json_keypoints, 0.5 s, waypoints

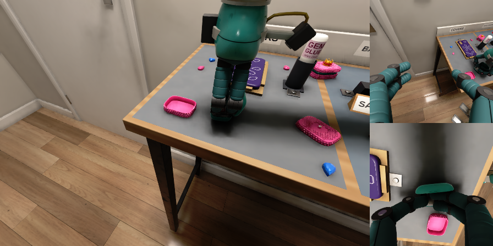R 406 -98 16, 0 0 -100, -95 30 0, 4, tips 0 -13 130, 12 6 129, -12 10 131. L 518 194 249, 52 -56 -64, -73 -68 1, 75, tips 0 46 146, 12 -45 147, -12 -45 147. Base. Head -6 45. Camera 189 -8 192, 71 -7 -70, -10 -99 0
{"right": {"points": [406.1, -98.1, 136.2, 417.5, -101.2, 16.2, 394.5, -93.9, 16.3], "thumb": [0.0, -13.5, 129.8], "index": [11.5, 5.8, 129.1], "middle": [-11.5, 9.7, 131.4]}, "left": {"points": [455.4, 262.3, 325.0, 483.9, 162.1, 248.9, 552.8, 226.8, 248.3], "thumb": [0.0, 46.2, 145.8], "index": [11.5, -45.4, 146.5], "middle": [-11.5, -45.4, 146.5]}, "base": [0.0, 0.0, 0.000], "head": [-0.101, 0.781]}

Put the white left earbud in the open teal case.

{"right": {"points": [406.0, -98.1, 141.3, 415.5, -100.6, 21.3, 396.4, -94.6, 21.4], "thumb": [0.0, -10.0, 128.4], "index": [11.5, 5.6, 129.1], "middle": [-11.5, 4.8, 129.0]}, "left": {"points": [455.5, 262.1, 325.3, 483.8, 161.8, 249.2, 553.1, 226.9, 248.5], "thumb": [0.0, 46.5, 145.8], "index": [11.5, -45.8, 146.5], "middle": [-11.5, -45.8, 146.5]}, "base": [0.1, 0.2, 0.000], "head": [-0.099, 0.780]}
